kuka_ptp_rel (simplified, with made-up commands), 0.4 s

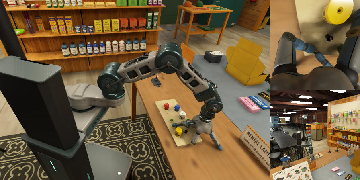R joints 79 2 54 85 -2 44 -67, 168 -592 781, 1 5 -100, 97 -23 0, 9, tips 0 -14 127, 125 0 137, 0 14 127, -124 0 138. Torso joints 591. Base. Camera -453 -452 1505, 76 25 -60, 33 -94 2

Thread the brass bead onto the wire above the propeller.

PTP_REL {A1 -0.11, A2 0.15, A3 -2.85, A4 0.85, A5 -0.06, A6 1.98, A7 0.04}
GRIP(5.6)
SET_index({index_x -4.1, index_y 0.0, index_z 3.1})
SET_ring({ring_x 5.0, ring_y 0.0, ring_z 3.7})
